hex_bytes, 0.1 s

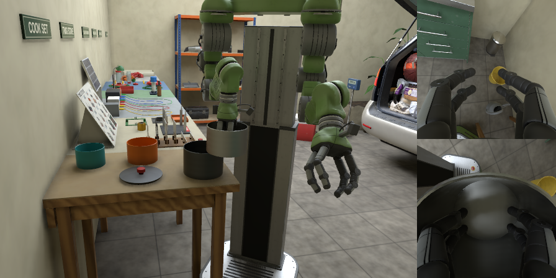R 73 356 1089, 0 100 0, -22 0 -98, 71, tips 18 -41 146, 18 46 147, -18 48 148, -18 -46 147. L 299 328 683, -12 74 -66, -95 -27 -14, 40, tips 18 28 146, 18 -28 146, -18 -28 146, -18 28 146. Base. Camera 516, 1 30 95, 100 -2 0

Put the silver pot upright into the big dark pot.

80080080080080080053A800800800800800800800800800800800800800800800800800800AFC8008008008008008008008008008008008007F77FE759
